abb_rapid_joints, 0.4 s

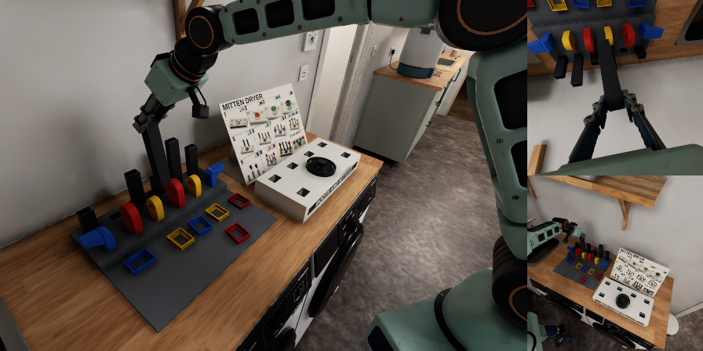R joints -36 30 12 78 -9 32 4, 562 511 328, 46 47 -75, -72 70 -1, 33. Torso joints 425. Base. Camera -52 450 604, 76 -29 -58, -29 -95 9
MoveAbsJ [-35.5,30.2,11.8,77.5,-9.0,31.6,3.6], vmax, fine, tool0;
g_MoveTo 32.8;
Set_torso [425.0];
Set_base [0.0,0.0,0.0];

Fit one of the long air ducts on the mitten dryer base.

MoveAbsJ [-14.8,23.0,24.1,91.4,2.7,30.8,-19.3], vmax, fine, tool0;
g_MoveTo 0.2;
Set_base [-0.1,0.0,0.0];
